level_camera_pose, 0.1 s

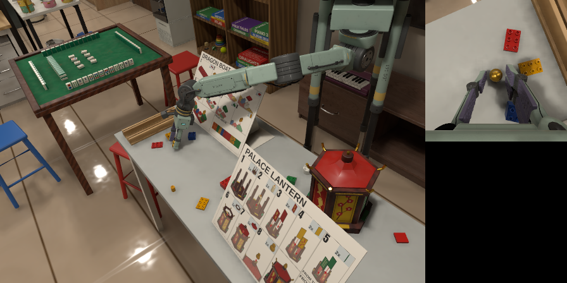R -252 860 1022, -38 92 -7, -19 0 98, 38. Base. Camera 891, -7 65 76, 99 11 0
R437715506462592493481500598038 B500500500

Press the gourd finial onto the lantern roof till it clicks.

R437716506462592493481500598038
